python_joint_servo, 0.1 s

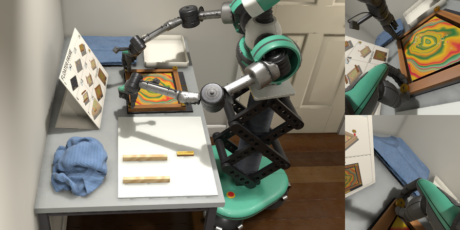R joints 78 29 -81 69 41 -99 113, 616 -245 48, 0 0 -100, 27 -96 0, 18, tips 16 30 125, 24 62 126, 7 65 126, -10 41 57, -22 41 52. L joints 72 20 -63 55 90 -66 -55, 615 48 48, 0 -1 -100, -20 98 -1, 18, tips 17 -29 124, 25 -62 125, 6 -63 125, -10 -40 58, -21 -40 53. Torso joints 235. Base. Camera 716 1655 1300, -14 -76 -63, -99 13 7
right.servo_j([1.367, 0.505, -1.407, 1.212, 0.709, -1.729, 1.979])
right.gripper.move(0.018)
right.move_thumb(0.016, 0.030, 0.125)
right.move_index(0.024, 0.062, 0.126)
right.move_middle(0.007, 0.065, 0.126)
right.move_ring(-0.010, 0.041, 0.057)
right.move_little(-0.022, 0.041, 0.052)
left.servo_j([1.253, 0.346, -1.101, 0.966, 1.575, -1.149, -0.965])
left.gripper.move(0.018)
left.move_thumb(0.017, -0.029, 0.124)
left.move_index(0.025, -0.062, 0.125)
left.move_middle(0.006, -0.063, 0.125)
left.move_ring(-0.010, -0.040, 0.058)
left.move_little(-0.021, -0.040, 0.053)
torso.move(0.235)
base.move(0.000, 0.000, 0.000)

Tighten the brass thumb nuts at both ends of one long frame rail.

right.servo_j([1.365, 0.501, -1.406, 1.205, 0.708, -1.732, 1.986])
right.gripper.move(0.020)
right.move_index(0.024, 0.063, 0.125)
right.move_middle(0.007, 0.066, 0.126)
right.move_ring(-0.010, 0.040, 0.057)
right.move_little(-0.021, 0.041, 0.052)
left.servo_j([1.261, 0.334, -1.101, 0.943, 1.579, -1.168, -0.982])
left.gripper.move(0.021)
left.move_thumb(0.017, -0.028, 0.124)
left.move_index(0.024, -0.064, 0.125)
left.move_middle(0.006, -0.065, 0.125)
left.move_ring(-0.010, -0.040, 0.059)
left.move_little(-0.021, -0.039, 0.053)
